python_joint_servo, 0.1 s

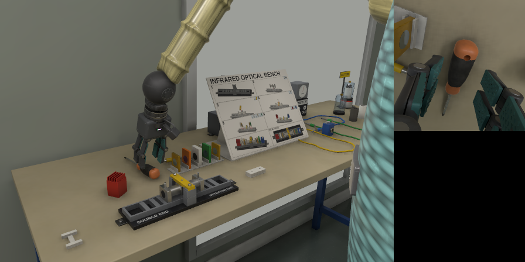R joints 130 36 10 111 82 30 -90, 728 -405 64, 28 -13 -95, 41 91 0, 52. Torso joints 777. Camera 213 299 433, 43 -85 -32, -89 -45 0
arm.servo_j([2.271, 0.628, 0.180, 1.935, 1.437, 0.523, -1.568])
arm.gripper.move(0.052)
torso.move(0.777)

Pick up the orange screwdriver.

arm.servo_j([2.230, 0.626, 0.182, 1.923, 1.382, 0.504, -1.526])
